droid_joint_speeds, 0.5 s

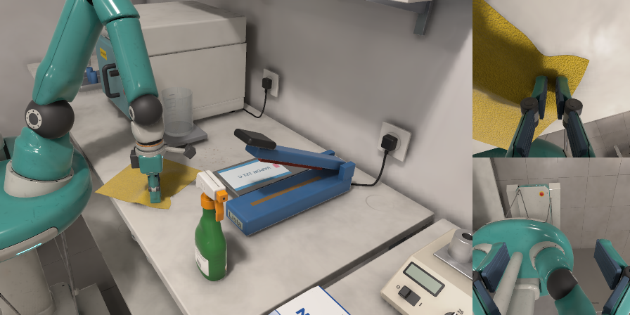R joints -30 1 88 -18 100 28, 345 -171 366, 0 0 -100, 0 -100 0, 96. L joints 35 5 142 -40 27 64, 264 369 17, 0 1 -100, 90 -44 0, 11. Torso joints 535. Camera 1027 89 596, -71 49 -51, 56 83 2

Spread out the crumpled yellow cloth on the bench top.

[0.00, 0.00, 0.00, 0.00, 0.00, 0.00, 0.00, -0.19, 0.05, 0.00, -0.06, 0.04, 0.94, 0.88, 0.000]
